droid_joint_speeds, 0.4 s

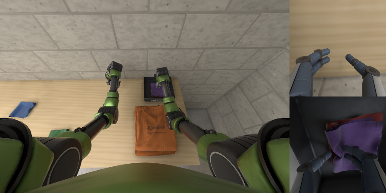R joints -10 28 79 -7 -67 -169, 693 -125 43, 0 0 -100, -100 0 0, 31, tips 0 -25 145, 12 23 147, -12 23 146. L joints -1 32 76 -40 -98 -108, 662 278 65, 0 0 -100, 17 99 0, 39, tips 0 29 146, 12 -28 147, -12 -27 147. Torso joints 580. Base. Head 0 58. Camera 104 0 771, 53 0 -85, 0 -100 0

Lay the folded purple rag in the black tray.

[0.00, 0.03, 0.11, 0.01, -0.14, -0.02, 0.69, 0.000, -0.005, 0.000, 0.000, 0.011, 0.000, 0.000, 0.008, 0.000, 0.00, 0.00, 0.00, 0.00, 0.00, 0.00, 0.69, 0.000, 0.000, 0.000, 0.000, 0.000, 0.000, 0.000, 0.000, 0.000, 0.000, 0.000, 0.000, 0.000, 0.00, 0.00]
